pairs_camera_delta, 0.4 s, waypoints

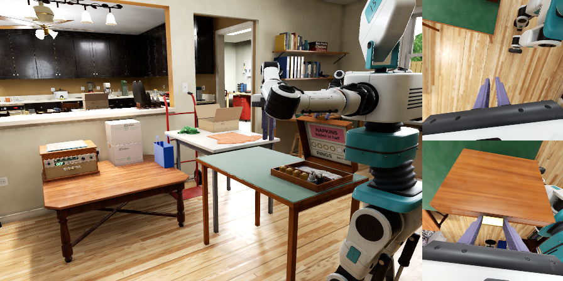R 631 -136 1617, -42 90 -8, 52 17 -84, 60. L 226 -14 1123, 1 98 21, 79 12 -60, 16. Base. Camera 578, -2 -98 -21

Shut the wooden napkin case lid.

R: position x=-30 y=+17 z=-16 rotation rx=-0.4 ry=+0.0 rz=+0.2 grip=-6 | L: position x=+0 y=+0 z=+1 rotation rx=-0.2 ry=+0.0 rz=+0.1 | base forward=-1 left=+0 turn_left=+0.0
